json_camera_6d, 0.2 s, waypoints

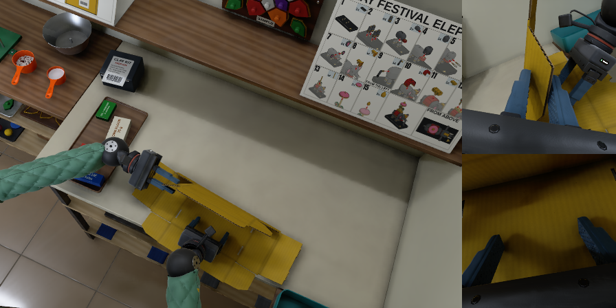R -60 228 1302, 31 -30 90, 88 45 -16, 90. L -168 91 1231, 87 47 -17, -45 88 15, 21. Camera 1281, 8 -46 -89
{"right": {"position": [-0.060, 0.228, 1.302], "rotation": [0.356, -0.841, -0.407, 0.881, 0.448, -0.155], "gripper": 0.090}, "left": {"position": [-0.168, 0.091, 1.231], "rotation": [-0.223, 0.052, -0.973, -0.448, 0.881, 0.150], "gripper": 0.021}}

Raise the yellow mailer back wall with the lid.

{"right": {"position": [-0.061, 0.231, 1.307], "rotation": [0.362, -0.844, -0.396, 0.880, 0.450, -0.154], "gripper": 0.090}, "left": {"position": [-0.117, 0.007, 1.247], "rotation": [0.092, -0.472, -0.877, -0.463, 0.759, -0.457], "gripper": 0.021}}
